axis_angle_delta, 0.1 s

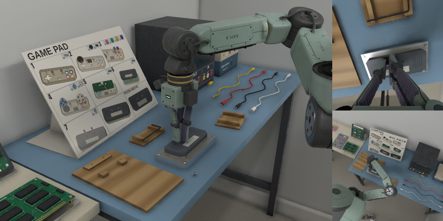R 591 14 52, 0 0 -100, -17 -99 0, 5. Base. Camera 152 703 487, 52 -75 -41, -82 -57 0

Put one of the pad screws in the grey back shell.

position: -0.1 -0.3 0.0; rotation: 0.00 0.00 -1.00 31.8; gripper: 0.0
base: 0.0 0.0 0.0
